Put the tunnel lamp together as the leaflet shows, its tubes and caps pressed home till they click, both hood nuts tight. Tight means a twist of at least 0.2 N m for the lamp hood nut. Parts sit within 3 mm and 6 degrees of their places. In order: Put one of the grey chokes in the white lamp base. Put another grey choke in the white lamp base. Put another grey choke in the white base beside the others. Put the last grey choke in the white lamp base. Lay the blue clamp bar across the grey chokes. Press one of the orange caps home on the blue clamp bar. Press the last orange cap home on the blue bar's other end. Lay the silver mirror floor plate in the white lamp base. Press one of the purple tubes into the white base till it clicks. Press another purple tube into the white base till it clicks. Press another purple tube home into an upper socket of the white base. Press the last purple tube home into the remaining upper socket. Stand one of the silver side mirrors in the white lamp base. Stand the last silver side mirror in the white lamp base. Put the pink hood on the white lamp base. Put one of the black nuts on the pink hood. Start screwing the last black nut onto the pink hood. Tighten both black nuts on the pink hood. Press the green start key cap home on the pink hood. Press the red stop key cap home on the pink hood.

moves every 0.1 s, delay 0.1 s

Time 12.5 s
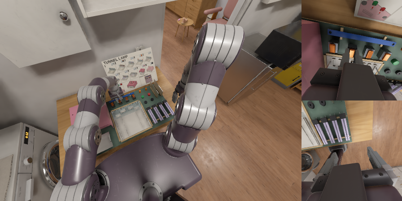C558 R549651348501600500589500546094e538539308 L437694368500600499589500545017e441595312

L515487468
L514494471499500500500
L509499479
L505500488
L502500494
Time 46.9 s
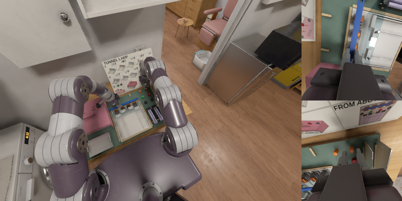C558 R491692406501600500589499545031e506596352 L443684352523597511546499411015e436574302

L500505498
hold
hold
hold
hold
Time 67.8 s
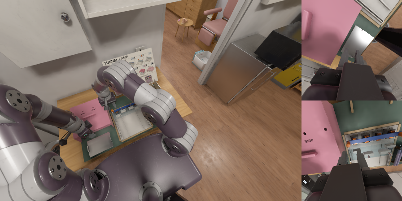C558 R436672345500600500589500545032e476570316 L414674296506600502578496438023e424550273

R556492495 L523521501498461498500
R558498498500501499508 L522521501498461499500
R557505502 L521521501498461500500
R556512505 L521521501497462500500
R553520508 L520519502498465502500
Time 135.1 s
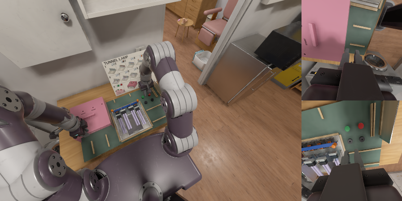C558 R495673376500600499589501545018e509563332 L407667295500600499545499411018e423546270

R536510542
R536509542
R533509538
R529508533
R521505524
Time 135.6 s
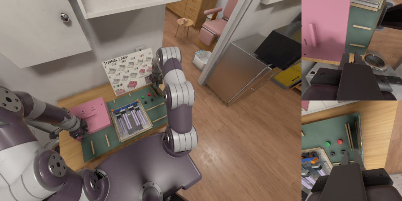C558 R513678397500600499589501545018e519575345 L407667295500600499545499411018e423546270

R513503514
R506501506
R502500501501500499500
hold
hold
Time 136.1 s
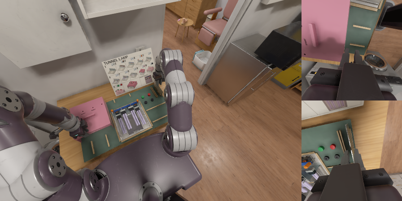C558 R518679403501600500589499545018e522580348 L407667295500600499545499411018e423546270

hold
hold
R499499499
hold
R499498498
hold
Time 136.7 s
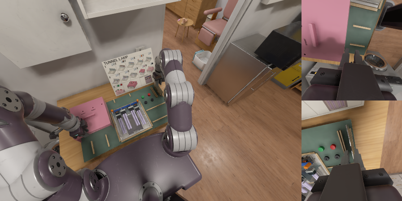C558 R518679403501600500589499545018e522580348 L407667295500600499545499411018e423546270

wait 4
R500499499
hold
hold
R500505499
R501511498
R501514498
R501514499
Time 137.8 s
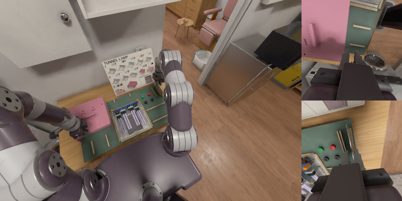C558 R518682403501600500589499545018e522582349 L407667295500600499545499411018e423546270

R501512498
R500508498
R500503499
hold
hold
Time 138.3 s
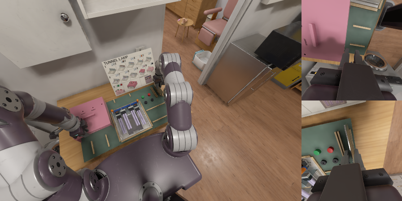C558 R518688403501600500589499545018e522586350 L407667295500600499545499411018e423546270

R500499498501500500482
hold
hold
hold
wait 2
R500488499
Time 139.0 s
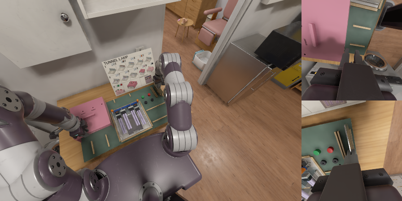C558 R518688402501600500589499545002e522585350 L407667295500600499545499411018e423546270

R499477498
R496471491
R492471480
R488474468
R484478458
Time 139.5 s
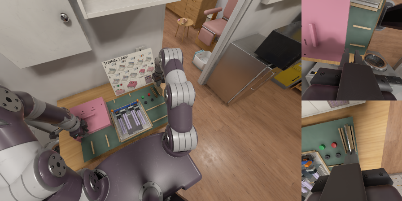C558 R516677398501600501589499545002e521575345 L407667295500600499545499411018e423546270

R482481452
R481482451499500501500
R481483451
R482483451
R482483451
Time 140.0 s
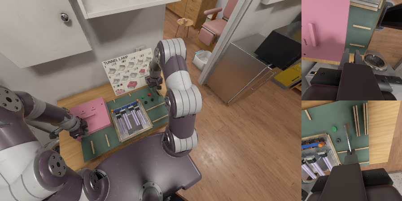C558 R507667375500600502589499545002e517558330 L407667295500600499545499411018e423546271

R482483451
R482483451
R482484452500500501500
R483491454
R485500459
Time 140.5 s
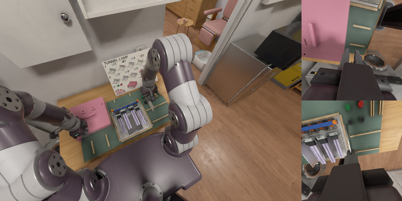C558 R498659350500600502589499545002e514546311 L407667295500600499545499411018e423546271

R489517471
R494534483
R497542493
R499540499
R499529502
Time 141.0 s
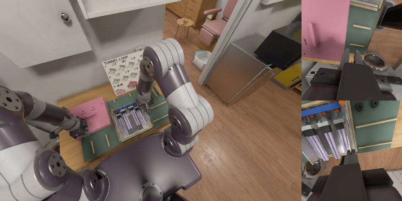C558 R492671337499600501589500545002e508551312 L407667296500600499545499411018e423546271

R499516503
R499506501
hold
hold
hold
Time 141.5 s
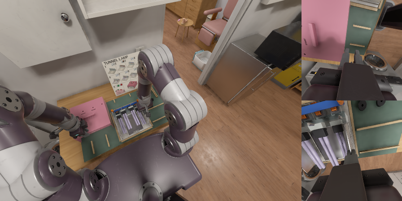C558 R492679338499600502589500545002e504557317 L407667295500600499545499411018e423546271

hold
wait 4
R501501499
R500503500
R500505500
R500505499501500500500
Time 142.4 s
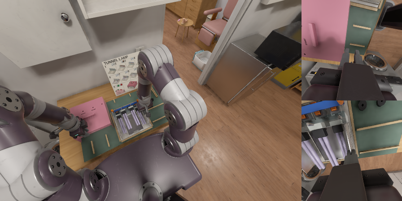C558 R491680338499600501589500545002e504557318 L407667296500600499545499411018e423546271

R500504499
R501504499
R502502500
R503500500
R502500500
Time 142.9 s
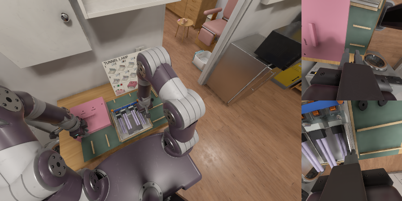C558 R491683339499600502589500545002e503559319 L407667296500600499545499411018e423546271

R502501500
R501502500
R501504499500500499500
R500505499499500499500
R500505499
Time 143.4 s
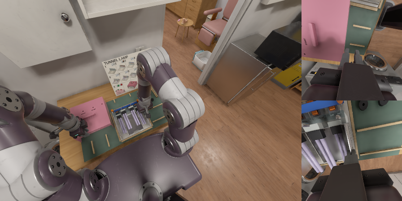C558 R492684339499600502589500545002e503560320 L407667296500600499545499411018e423546271

R500505500499500499500
R501504499
R501502499
hold
hold
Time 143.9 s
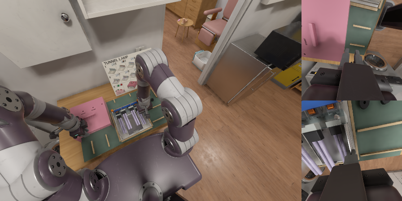C558 R491686339500600500589499545002e502563322 L407667296500600499545499411018e423546271

R501499500
hold
hold
hold
R501499499500500500512
hold
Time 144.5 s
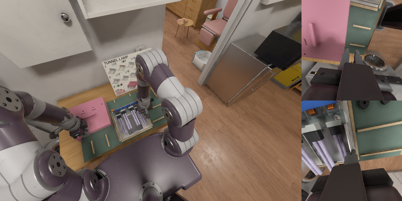C558 R491686339500600500589500545002e502562321 L407667295500600499545499411018e423546271

hold
hold
hold
R500500499
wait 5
R501499500
hold
R501499499
hold
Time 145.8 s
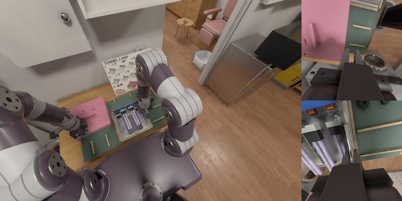C558 R491686339500600500589500545014e502563321 L407667295500600499545499411018e423546271

hold
R501490499 L498500508
R501481500 L494501518500500500512
R503478505500497500500 L490502530
R504481511499493500509 L487504539
R505488519499488500500 L486505544
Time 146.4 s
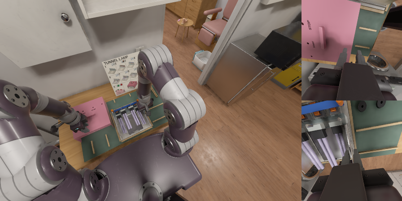C558 R492679340500600500588500548019e504558319 L404668305500600498545498411030e422549275

R506494525500484500509 L485504545
R506498527500482500500 L487503541501500501500
R505500527500482500509 L489502534
R502504528501483500500 L492501523
R500509530501483500500 L496501512
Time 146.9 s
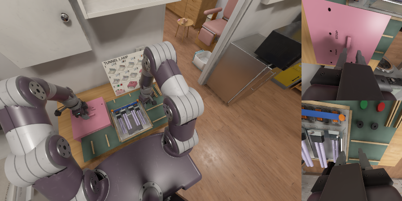C558 R495677354500600499569501572041e508558323 L396670326500600498545499411030e418559286

R497519532501486500500 L498500505
R495529532501490500500
R493534528501495500500
R494533521
R496524512
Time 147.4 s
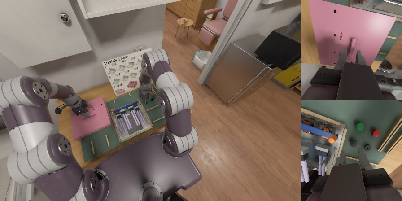C558 R492690370501600499554500584041e505572336 L395671328500600499545499411030e418561288

R498514505
R499505501
R500501499
hold
hold
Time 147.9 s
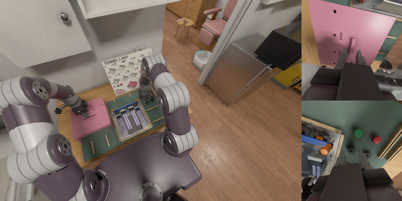C558 R491696373500600500555500584041e504579339 L396671328500600499545499411030e418561288

hold
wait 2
R500506499
R500513499
R500515499
R500511499500499500500
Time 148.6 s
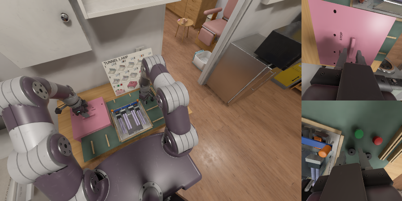C558 R491699373500600500555500584041e504582340 L396671328500600499545499411030e418561288

R500506498
hold
hold
R501499499500500500460
hold
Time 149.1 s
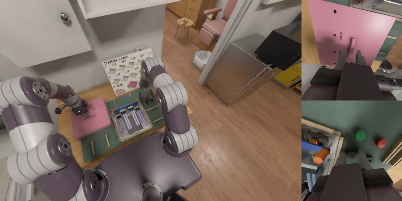C558 R491702372500600500554500584041e503584341 L396671328500600499545499411030e418561288

hold
hold
hold
hold
R500490499 L501505499
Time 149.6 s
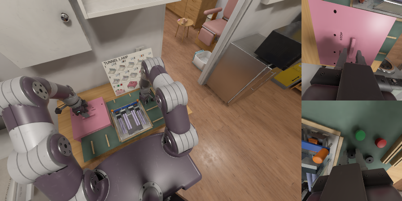C558 R491702372501600500554500584025e503584341 L396671328500600499545499411030e418561288

R501479498500497500500 L500512499
R505468493500487500500 L500516498500499500500
R511461488500475500500 L500517498
R514458484500468500500 L500513498
R516458482499464500500 L501509498
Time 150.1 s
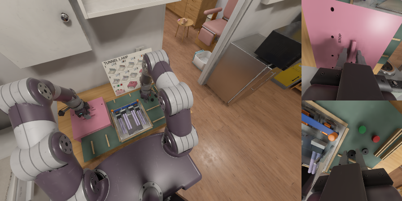C558 R493690370500600501537499593025e506573336 L396677328500600499545499411030e417565290

R516458482499462500500 L501504499
R515459483499463500500 L500501500500500500470
R514463484499467500500
R512469486499472500500
R508478490499480500500
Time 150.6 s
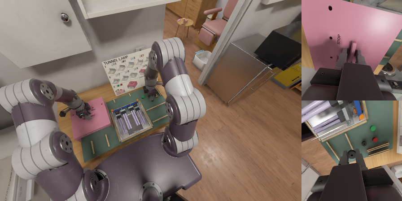C558 R502668361499600500469500595025e514555324 L395680328500600499546499411030e416567292

R505487494500488500500
hold
hold
R500499499
hold
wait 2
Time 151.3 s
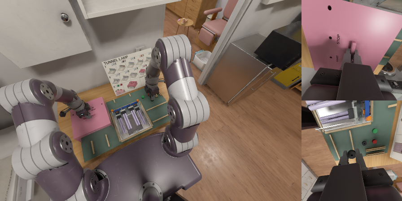C558 R503663359500600500455500589025e516551319 L395680328500600499545499411012e416567292

L500489499
L501477499
L503463500
L505452499
L507447499
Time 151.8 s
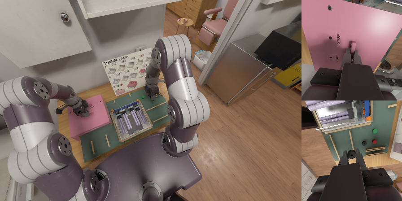C558 R504663359500600500455500589025e517551318 L396669328500600498546498411012e418561288

L509447500
L514453500
L520460500
L532474501
L544486502
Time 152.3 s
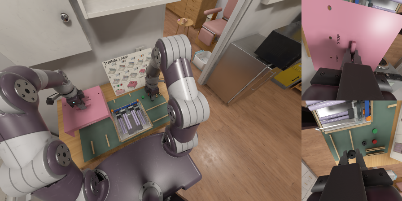C558 R503663359500600500455500589025e516551319 L403646329499600498546499411012e426548278

L551495501
L552497501
L552498501
L552498501
L552498502
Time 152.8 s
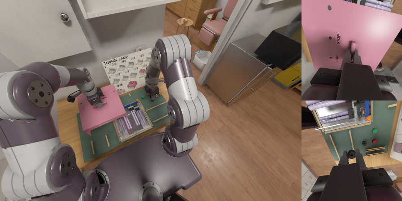C558 R503663359500600500455500589025e516551319 L430644330499600498546499411012e438544276

L552498501
L552498501
L550498501
L543499501
L534501500
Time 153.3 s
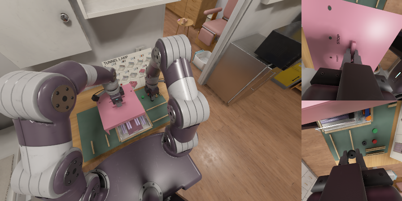C558 R503663359500600500455500589025e516551319 L456644332499600498546499411012e450544277

L519505500
L506507500
L500504499
hold
L500498498
